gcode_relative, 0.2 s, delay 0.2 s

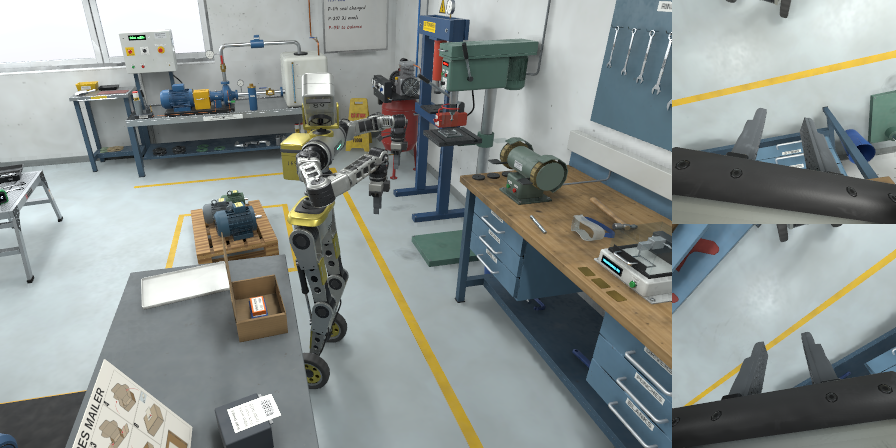R 329 -245 228, 0 0 -100, 0 100 0, 40. L 328 246 228, 0 0 -100, 0 100 0, 40. Base. Camera 631 -1865 1007, -25 85 -46, 96 26 -3

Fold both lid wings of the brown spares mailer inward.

T2 G91 G1 X0.5 Y-0.6 Z0.2
M100 (base) 18.5 -0.8 -2.5
